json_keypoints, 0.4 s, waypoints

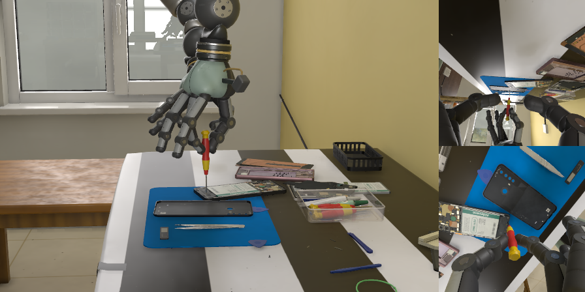R 348 32 804, -8 -4 -100, -80 -59 9, 5, tips 0 -12 144, 23 78 145, 0 11 146, -23 78 145. L 347 263 785, 0 -71 -70, 100 0 0, 29, tips 0 25 129, 23 -102 129, 0 -22 131, -23 -103 129. Base. Camera 307 -1061 1051, 6 97 -22, 100 -6 0
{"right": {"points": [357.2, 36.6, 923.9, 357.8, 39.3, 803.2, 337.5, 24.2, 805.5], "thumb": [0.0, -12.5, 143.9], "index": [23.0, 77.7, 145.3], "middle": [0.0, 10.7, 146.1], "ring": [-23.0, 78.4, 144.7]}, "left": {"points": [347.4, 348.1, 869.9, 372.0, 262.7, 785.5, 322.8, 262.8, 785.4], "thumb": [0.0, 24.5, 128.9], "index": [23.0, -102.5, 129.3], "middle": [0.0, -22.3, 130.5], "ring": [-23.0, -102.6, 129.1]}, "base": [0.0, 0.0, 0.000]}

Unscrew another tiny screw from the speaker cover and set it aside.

{"right": {"points": [356.4, 27.7, 923.6, 357.2, 29.5, 803.2, 338.0, 35.0, 804.8], "thumb": [0.0, 5.8, 134.6], "index": [23.0, 77.7, 144.5], "middle": [0.0, -18.7, 129.8], "ring": [-23.0, 78.1, 144.8]}, "left": {"points": [347.5, 347.7, 870.3, 372.1, 262.7, 785.6, 322.9, 262.8, 785.5], "thumb": [0.0, 25.2, 128.9], "index": [23.0, -102.1, 129.5], "middle": [0.0, -22.2, 130.5], "ring": [-23.0, -102.0, 129.6]}, "base": [0.1, -0.5, 0.000]}
